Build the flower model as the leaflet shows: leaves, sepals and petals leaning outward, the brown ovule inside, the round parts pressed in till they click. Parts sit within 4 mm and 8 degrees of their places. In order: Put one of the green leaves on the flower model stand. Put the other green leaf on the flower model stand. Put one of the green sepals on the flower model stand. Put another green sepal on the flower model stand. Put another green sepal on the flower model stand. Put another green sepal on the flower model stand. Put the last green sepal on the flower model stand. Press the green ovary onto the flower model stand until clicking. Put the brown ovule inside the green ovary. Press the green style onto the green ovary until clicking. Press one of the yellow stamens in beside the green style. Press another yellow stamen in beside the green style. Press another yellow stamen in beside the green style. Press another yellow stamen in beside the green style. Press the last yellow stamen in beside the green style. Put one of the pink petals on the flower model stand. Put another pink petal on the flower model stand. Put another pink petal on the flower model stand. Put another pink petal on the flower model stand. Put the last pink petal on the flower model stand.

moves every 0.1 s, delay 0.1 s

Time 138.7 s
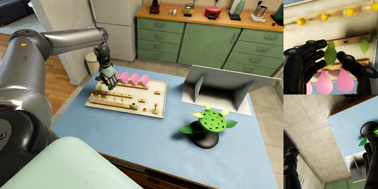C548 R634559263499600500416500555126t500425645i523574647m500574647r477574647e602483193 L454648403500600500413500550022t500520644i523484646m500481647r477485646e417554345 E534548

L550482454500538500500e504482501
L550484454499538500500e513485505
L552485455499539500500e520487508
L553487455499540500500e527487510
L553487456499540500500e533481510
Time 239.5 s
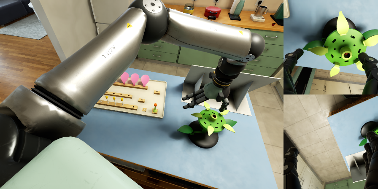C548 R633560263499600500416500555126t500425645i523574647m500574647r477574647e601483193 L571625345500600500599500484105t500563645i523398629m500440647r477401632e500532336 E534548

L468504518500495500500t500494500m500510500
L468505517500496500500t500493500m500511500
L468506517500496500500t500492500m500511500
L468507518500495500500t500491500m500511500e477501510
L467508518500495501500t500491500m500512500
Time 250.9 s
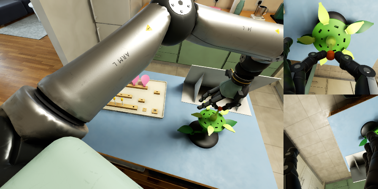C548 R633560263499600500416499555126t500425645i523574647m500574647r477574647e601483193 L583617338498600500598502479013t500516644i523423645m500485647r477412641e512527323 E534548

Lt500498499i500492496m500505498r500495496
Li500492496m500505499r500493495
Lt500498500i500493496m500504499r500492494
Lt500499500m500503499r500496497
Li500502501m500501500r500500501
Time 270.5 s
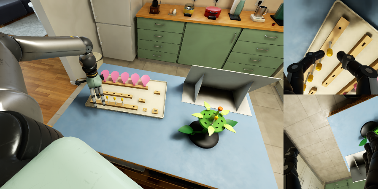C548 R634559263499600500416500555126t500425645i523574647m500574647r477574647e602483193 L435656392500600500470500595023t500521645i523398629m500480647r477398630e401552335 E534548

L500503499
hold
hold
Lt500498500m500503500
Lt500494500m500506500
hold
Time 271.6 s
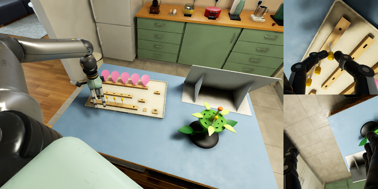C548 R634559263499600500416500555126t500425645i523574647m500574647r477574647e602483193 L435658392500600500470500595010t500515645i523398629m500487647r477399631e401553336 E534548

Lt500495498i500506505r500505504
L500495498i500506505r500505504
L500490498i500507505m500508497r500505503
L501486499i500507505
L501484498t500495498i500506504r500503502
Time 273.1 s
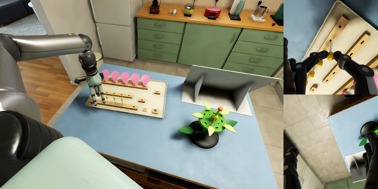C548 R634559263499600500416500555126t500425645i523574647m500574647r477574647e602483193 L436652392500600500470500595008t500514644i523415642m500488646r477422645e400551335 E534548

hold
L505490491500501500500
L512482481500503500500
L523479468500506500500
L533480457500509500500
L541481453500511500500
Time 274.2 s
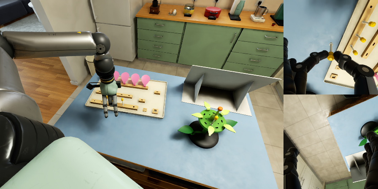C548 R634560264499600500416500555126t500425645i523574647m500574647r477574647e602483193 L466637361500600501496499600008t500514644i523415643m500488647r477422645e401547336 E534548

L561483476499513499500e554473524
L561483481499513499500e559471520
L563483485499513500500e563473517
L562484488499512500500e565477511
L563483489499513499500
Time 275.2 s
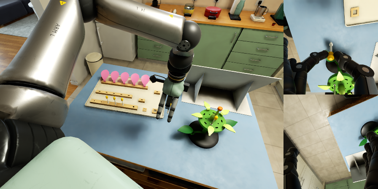C548 R633559263499600500416500555126t500425645i523574647m500574647r477574647e601483193 L534619344499600499543501590008t500514644i523415643m500488647r477422645e465523346 E534548

L564486492500513499500
L562489491500512499500
L555498491500511499500
L544508493500509499500
L527515496501506499500
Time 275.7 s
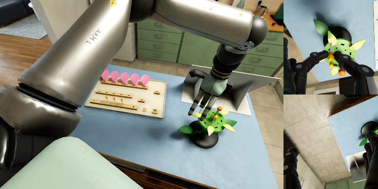C548 R633560263499600500416500555126t500425645i523574647m500574647r477574647e601483193 L567614340498600499563502578008t500514644i523415643m500488647r477422645e497520333 E534548

L510519499
L500513500
L497504500500500499500
hold
hold
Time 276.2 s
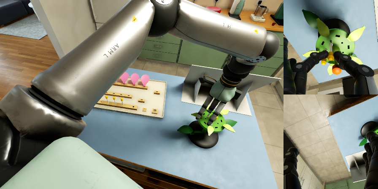C548 R633559263499600500416500555126t500425645i523574647m500574647r477574647e601483193 L576621339499600499567501574008t500514644i523415643m500488647r477422645e505526329 E534548

hold
hold
hold
L497500501
hold
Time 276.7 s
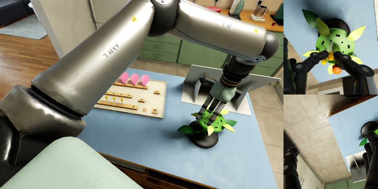C548 R633560263499600500416499555126t500425645i523574647m500574647r477574647e601483193 L576621339499600499567501574008t500514644i523415643m500488647r477422645e505526330 E534548

L497499500
hold
hold
L498501499
L498503499
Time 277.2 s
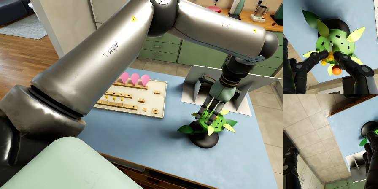C548 R633560263499600500416500555126t500425645i523574647m500574647r477574647e601483193 L575621339499600499567501574008t500514644i523415643m500488647r477422645e505526330 E534548

L498504499
L498503500
L498502500
L498502499
L498502499
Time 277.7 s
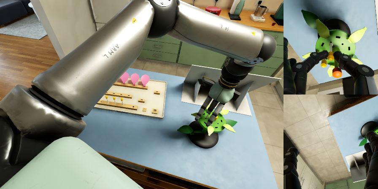C548 R633560263499600500416500555126t500425645i523574647m500574647r477574647e601483193 L575623339499600499567501574008t500514644i523415643m500488647r477422645e505527330 E534548

L498502499
L498501500
hold
hold
hold
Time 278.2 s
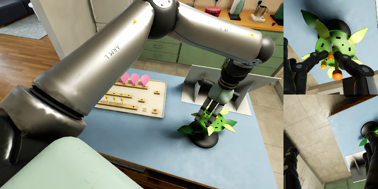C548 R633560263499600500416500555126t500425645i523574647m500574647r477574647e601483193 L575624339499600499567501574008t500514644i523415643m500488647r477422645e505527330 E534548

L498503499t500491497m500514494
L498506499t500491496m500515493
L498506499t500490496m500516493
L498504500
L498503500
hold
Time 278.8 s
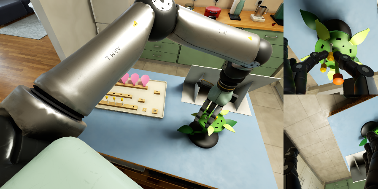C548 R633560263499600500416500555126t500425645i523574647m500574647r477574647e601483193 L575626339499600499567501574007t500513644i523415643m500488646r477422645e505529331 E534548

hold
hold
L498500499t500493498m500512495
L498498499t500495499m500509497
L499496499t500497499i500499499m500507497r500498499
L499494499t500497499i500497498m500506498r500495498
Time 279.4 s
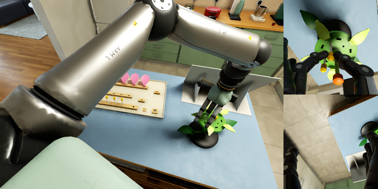C548 R633560263499600500416499555126t500425645i523574647m500574647r477574647e601483193 L575626339499600499567501574008t500514645i523415643m500488646r477422645e505529331 E534548

Lt500498499i500496497m500505498r500492496
Lm500504498r500491495
Li500495497r500491495
Li500495496m500503499r500492495
L498498500t500499499i500497498m500502499r500496497
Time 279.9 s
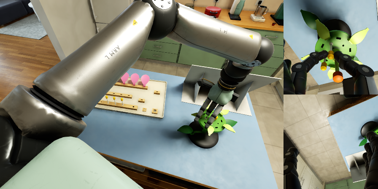C548 R633559263499600500416500555126t500425645i523574647m500574647r477574647e601483193 L575625339499600499567501574009t500515645i523411639m500487647r477412640e505528330 E534548

Lt500499500i500501501m500501500r500502501
Lt500501500i500503502m500500499r500505503
Lm500499500
Lt500501500
Lt500502500m500499500
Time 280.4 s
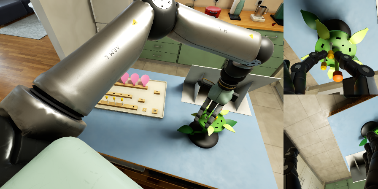C548 R633560263499600500416500555126t500425645i523574647m500574647r477574647e601483193 L575624339499600499567501574012t500516645i523411640m500486647r477413640e505528331 E534548

Lt500503500m500497500
Lt500505500i500496497m500494500r500495497
Li500491494m500495500r500490494
Li500490493r500489493
Li500491493r500491493
Lr500495495
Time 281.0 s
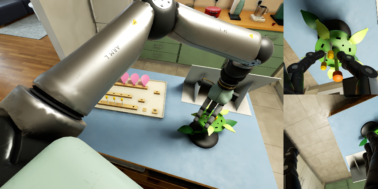C548 R633560263499600500416500555126t500425645i523574647m500574647r477574647e601483193 L575624339499600499567501574022t500521645i523403634m500480647r477402634e505528331 E534548

L498498499i500496497r500496497
L495489500500499500500r500497498
L489481503500497500500i500499499r500496496
L471487511500492500500r500498498
L453499518500487500500r500497498e461495524
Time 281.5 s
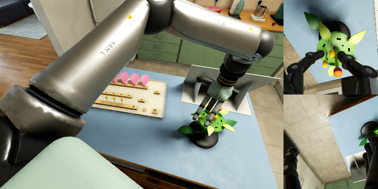C548 R633560263499600500416499555126t500425645i523574647m500574647r477574647e601483193 L572620340499600499565501576023t500521645i523398630m500480647r477400631e502525331 E534548

L443508522500484500500e452500527
L440511522500483500500r500498498e450504525
L439512522500482500500
L440512522500482500500
L442512521500482500500
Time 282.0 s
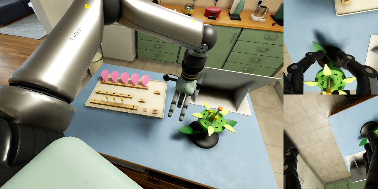C548 R633560263499600500416500555126t500425645i523574647m500574647r477574647e601483193 L542625352500600499538501593023t500521645i523398629m500480647r477397629e476525345 E534548

L441512522500482501500
L440513522500482501500e451507505
L440513522500482500500
L441513522500483500500
L441513522500483501500
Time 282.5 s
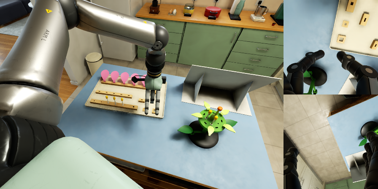C548 R633559263499600500416499555126t500425645i523574647m500574647r477574647e601483193 L510632365501600499504501600023t500521645i523398629m500480647r477397629e446530349 E534548

L441514521500482501500
L442514521501482500500e458510491
L441514521501482500500
L441514522501483501500e463518489
L442515521500483501500e468521489
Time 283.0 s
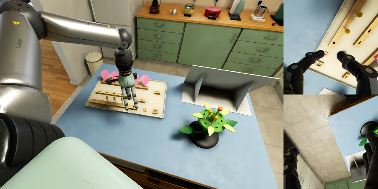C548 R634560263499600500416500555126t500425645i523574647m500574647r477574647e602483193 L478640378501600499471501596023t500521645i523398629m500480647r477397629e421537345 E534548

L444515521500483501500
L449514519501484500500
L458512516501487500500
L468511511501490501500e490512495
L478509507501493501500
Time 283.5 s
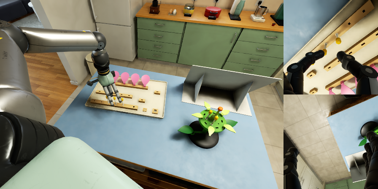C548 R634559263499600500416500555126t500425645i523574647m500574647r477574647e602483193 L452648389501600499446501584023t500521645i523398629m500480647r477397629e407546339 E534548

L489505503
L497501500
hold
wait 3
L501498498
L502498498
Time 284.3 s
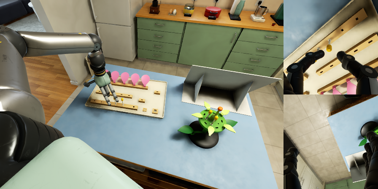C548 R634560263499600500416500555126t500425645i523574647m500574647r477574647e602483193 L447651390500600500442500581023t500521645i523398629m500480647r477397629e404549338 E534548

hold
hold
hold
L500506498
L500512497
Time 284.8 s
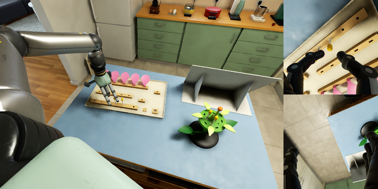C548 R634560263499600500416500555126t500425645i523574647m500574647r477574647e602483193 L448650390500600500442500581023t500521645i523398629m500480647r477397629e405549338 E534548

L500513498
L500512498
L500509498e503507502
L500505499e501507502
L499502499
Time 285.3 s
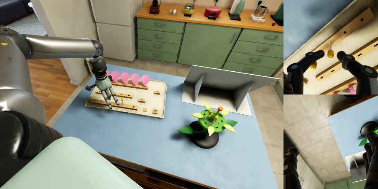C548 R634559263499600500416500555126t500425645i523574647m500574647r477574647e602483193 L448657389500600500442500581023t500521645i523398629m500480647r477397629e406551339 E534548

hold
hold
Lt500498500m500503500
Lt500494500m500506500
hold
Lt500494500m500506500
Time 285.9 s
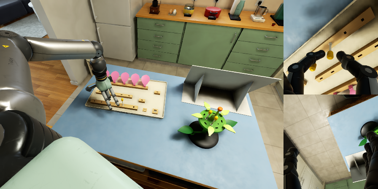C548 R634560263499600500416500555126t500425645i523574647m500574647r477574647e602483193 L448658390500600500442500581019t500519645i523398629m500483647r477397629e406553339 E534548

Lt500498499m500502499
Lt500495498i500502502m500508497r500503502
Lt500493497i500506505m500512495r500506505
Lt500493497i500506505r500506505
L500498499i500506505r500506505
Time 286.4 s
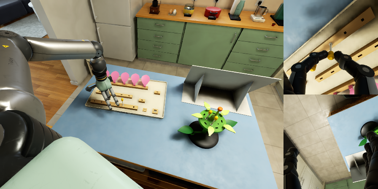C548 R634560263499600500416500555126t500425645i523574647m500574647r477574647e602483193 L448658390500600500442500581009t500515645i523400631m500488646r477400631e406553339 E534548

L500494499i500506505r500506505
L500490499i500507505r500507505
L501486499i500507505r500507504
L500484498r500507504
L500488499i500505503r500507504
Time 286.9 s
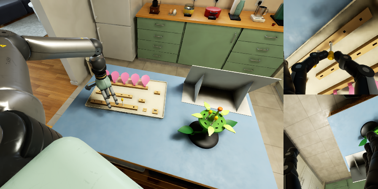C548 R634560263499600500416500555126t500425645i523574647m500574647r477574647e602483193 L448655390500600500442500581008t500514644i523410639m500488646r477410639e405552338 E534548

Li500503502r500507504
Li500503501r500507504
hold
Li500502501r500504502
L500499498i500505502
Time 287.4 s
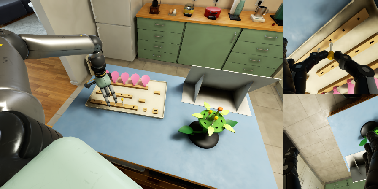C548 R634560263499600500416500555126t500425645i523574647m500574647r477574647e602483193 L448652390500600500442500581008t500514644i523415642m500488646r477420644e404551338 E534548

L504494494500501500500
L510485487500502500500
L520477477500504500500i500503501
L531471466500507500500
L539469460499509500500
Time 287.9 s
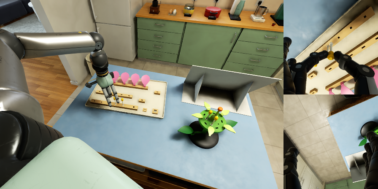C548 R634560263499600500416500555126t500425645i523574647m500574647r477574647e602483193 L454645383500600500446500584008t500514644i523421644m500488646r477422645e403550336 E534548

L545467459499509500500e514486508
L548467460499510500500e520476511
L549468463499510500500e528469513
L551468464499510500500e535466514
L551469466499510500500e541464512
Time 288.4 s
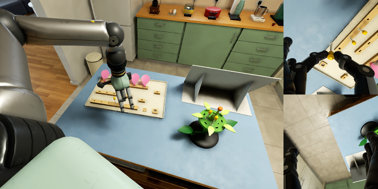C548 R634560263499600500416500555126t500425645i523574647m500574647r477574647e602483193 L479628362500600500462500593008t500514644i523422645m500488646r477422645e410540340 E534548

L552469467499511500500e545465510
L554469468499511500500e550462506
L556469471499511499500e553464502
L556470474499511500500e555470500
L558472476499511500500e555477498
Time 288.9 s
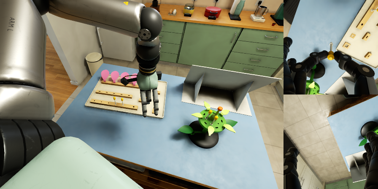C548 R634560263499600500416500555126t500425645i523574647m500574647r477574647e601483193 L508611345499600500482500598008t500514644i523422645m500488646r477422645e435520344 E534548

L559474478499511499500e557476491
L560476480499511499500e558473484
L560477483499512499500e559479481
L563480485500512499500e561488480
L564484488500511499500e562494477
